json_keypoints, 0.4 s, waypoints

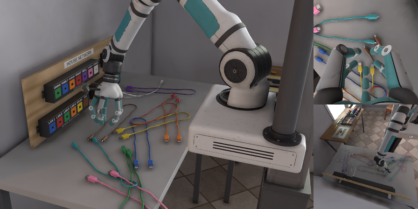R 563 -102 80, 0 33 -95, -1 -95 -33, 47, tips 0 -32 146, 30 -10 147, 18 25 147, -18 25 147, -30 -10 147. Base. Camera -10 988 707, 29 -86 -41, -94 -33 3
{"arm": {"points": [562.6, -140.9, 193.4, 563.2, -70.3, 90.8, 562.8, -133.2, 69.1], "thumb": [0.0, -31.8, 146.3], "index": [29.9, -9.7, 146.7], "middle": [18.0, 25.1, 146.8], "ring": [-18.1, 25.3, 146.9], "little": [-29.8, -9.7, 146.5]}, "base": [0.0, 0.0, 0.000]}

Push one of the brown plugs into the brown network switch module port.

{"arm": {"points": [562.8, -130.7, 177.5, 563.3, -80.8, 65.4, 563.1, -130.4, 54.9], "thumb": [0.0, -23.2, 146.3], "index": [21.8, -7.0, 146.7], "middle": [14.1, 18.8, 146.8], "ring": [-14.1, 19.2, 146.9], "little": [-22.1, -7.1, 146.6]}, "base": [0.0, 0.1, 0.000]}
